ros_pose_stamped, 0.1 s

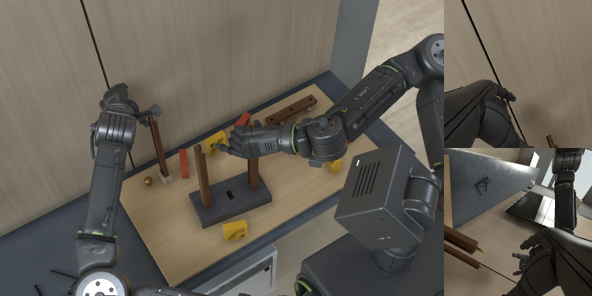R 444 63 388, 92 6 -38, -6 100 0, 61, tips 13 -11 103, 13 89 104, 5 37 63, -8 34 56, -18 32 50. L 634 210 395, 29 -42 -86, -95 0 -32, 61, tips 13 11 103, 13 -89 104, 5 -36 63, -9 -34 56, -18 -32 50. Base. Camera -170 422 1304, 53 -27 -80, -52 -85 -5
right_pose: {position: {x: 0.4438, y: 0.0634, z: 0.3877}, orientation: {x: -0.027, y: 0.829, z: 0.017, w: 0.558}}
right_gripper: {position: 0.0607}
right_thumb: {thumb_x: 0.0127, thumb_y: -0.0106, thumb_z: 0.1032}
right_index: {index_x: 0.0128, index_y: 0.0888, index_z: 0.1039}
right_middle: {middle_x: 0.0050, middle_y: 0.0366, middle_z: 0.0626}
right_ring: {ring_x: -0.0085, ring_y: 0.0337, ring_z: 0.0556}
right_little: {little_x: -0.0177, little_y: 0.0324, little_z: 0.0504}
left_pose: {position: {x: 0.6337, y: 0.2101, z: 0.3953}, orientation: {x: 0.657, y: -0.706, z: 0.262, w: 0.037}}
left_gripper: {position: 0.0607}
left_thumb: {thumb_x: 0.0127, thumb_y: 0.0106, thumb_z: 0.1032}
left_index: {index_x: 0.0130, index_y: -0.0890, index_z: 0.1039}
left_middle: {middle_x: 0.0048, middle_y: -0.0364, middle_z: 0.0630}
left_ring: {ring_x: -0.0085, ring_y: -0.0337, ring_z: 0.0557}
left_little: {little_x: -0.0177, little_y: -0.0325, little_z: 0.0503}
base: {forward: 0.0000, left: 0.0000, turn_left: 0.000}

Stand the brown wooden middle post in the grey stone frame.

right_pose: {position: {x: 0.4435, y: 0.0634, z: 0.3878}, orientation: {x: -0.027, y: 0.829, z: 0.017, w: 0.558}}
right_gripper: {position: 0.0606}
right_thumb: {thumb_x: 0.0125, thumb_y: -0.0103, thumb_z: 0.1033}
right_index: {index_x: 0.0127, index_y: 0.0889, index_z: 0.1042}
right_middle: {middle_x: 0.0050, middle_y: 0.0366, middle_z: 0.0625}
right_ring: {ring_x: -0.0086, ring_y: 0.0340, ring_z: 0.0552}
right_little: {little_x: -0.0181, little_y: 0.0320, little_z: 0.0511}
left_pose: {position: {x: 0.6138, y: 0.1932, z: 0.3588}, orientation: {x: 0.688, y: -0.698, z: 0.161, w: 0.119}}
left_gripper: {position: 0.0609}
left_thumb: {thumb_x: 0.0126, thumb_y: 0.0103, thumb_z: 0.1033}
left_index: {index_x: 0.0132, index_y: -0.0891, index_z: 0.1042}
left_middle: {middle_x: 0.0048, middle_y: -0.0364, middle_z: 0.0629}
left_ring: {ring_x: -0.0086, ring_y: -0.0340, ring_z: 0.0558}
left_little: {little_x: -0.0181, little_y: -0.0320, little_z: 0.0510}
